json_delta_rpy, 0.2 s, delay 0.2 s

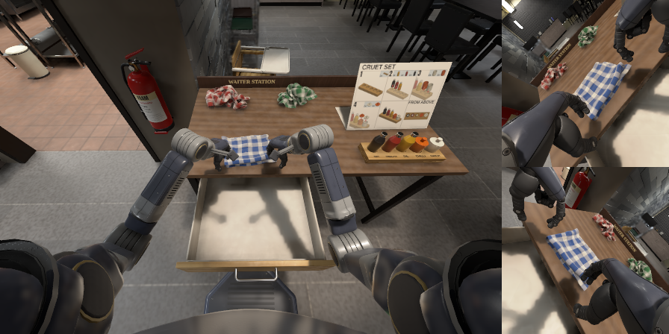R 526 -97 908, -1 0 -100, 88 48 -1, 46, tips 14 17 124, 24 78 126, 6 77 125, -10 41 66, -22 39 60. L 517 107 907, -1 0 -100, -96 28 1, 46, tips 15 -16 124, 23 -77 125, 6 -77 125, -10 -40 66, -21 -39 59. Base. Head 0 54. Camera 106 0 1452, 58 0 -81, 0 -100 0

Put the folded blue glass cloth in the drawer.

{"right": {"position": {"x": 23.5, "y": 8.7, "z": -24.2}, "rotation": {"roll": -0.1, "pitch": 0.1, "yaw": 0.5}}, "left": {"position": {"x": 19.9, "y": -6.8, "z": -25.3}, "rotation": {"roll": 0.1, "pitch": 0.0, "yaw": -0.3}}}
